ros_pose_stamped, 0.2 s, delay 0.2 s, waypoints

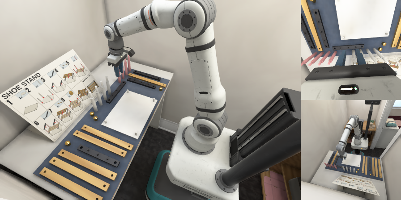R 564 -138 1066, -1 0 -100, 1 100 0, 31. Base. Camera 198 428 1572, 20 -65 -74, -93 -35 6
pose: {position: {x: 0.5645, y: -0.1382, z: 1.0663}, orientation: {x: -0.004, y: -1.000, z: 0.000, w: 0.004}}
gripper: {position: 0.0312}
base: {forward: 0.0000, left: 0.0000, turn_left: 0.000}

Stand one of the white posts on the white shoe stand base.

pose: {position: {x: 0.6412, y: -0.1301, z: 1.0458}, orientation: {x: -0.008, y: -1.000, z: 0.000, w: 0.002}}
base: {forward: -0.0002, left: 0.0000, turn_left: 0.000}
